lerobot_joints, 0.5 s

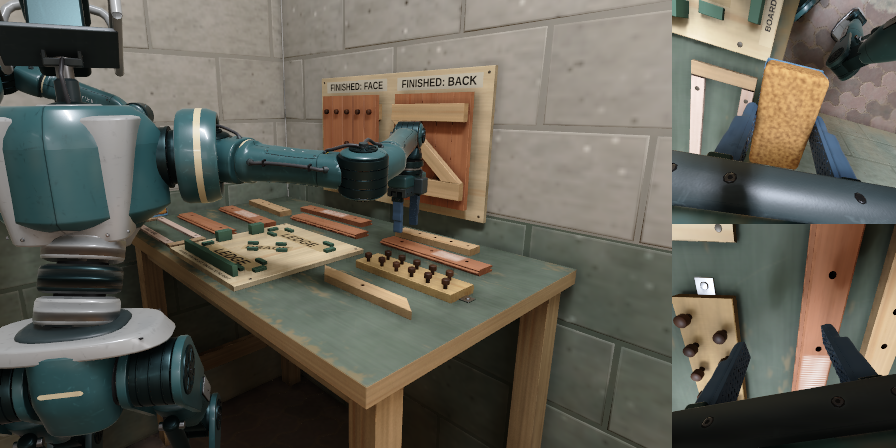R joints 97 125 -87 94 -93 99 -76, 134 -663 85, 0 0 -100, 70 -71 0, 73. L joints 125 5 -106 110 -60 69 -52, 303 -48 132, 1 0 -100, -55 83 0, 51. Torso joints 312. Base. Camera -855 -307 361, 95 -18 -26, -19 -98 -1
{"right_j1.pos": 97.2, "right_j2.pos": 125.0, "right_j3.pos": -87.3, "right_j4.pos": 94.5, "right_j5.pos": -93.4, "right_j6.pos": 99.1, "right_j7.pos": -75.6, "right_grip.pos": 66, "left_j1.pos": 124.9, "left_j2.pos": 4.6, "left_j3.pos": -105.9, "left_j4.pos": 110.3, "left_j5.pos": -60.0, "left_j6.pos": 68.7, "left_j7.pos": -51.6, "left_grip.pos": 46, "t1.pos": 312.1, "forward.pos": 0.0, "left.pos": 0.0, "turn_left.pos": 0.0}

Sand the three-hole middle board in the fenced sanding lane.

{"right_j1.pos": 95.8, "right_j2.pos": 121.8, "right_j3.pos": -86.3, "right_j4.pos": 73.7, "right_j5.pos": -96.1, "right_j6.pos": 97.6, "right_j7.pos": -77.3, "right_grip.pos": 66, "left_j1.pos": 124.9, "left_j2.pos": 4.6, "left_j3.pos": -106.0, "left_j4.pos": 110.4, "left_j5.pos": -60.1, "left_j6.pos": 68.6, "left_j7.pos": -51.6, "left_grip.pos": 37, "t1.pos": 312.9, "forward.pos": -0.1, "left.pos": -0.1, "turn_left.pos": 0.0}
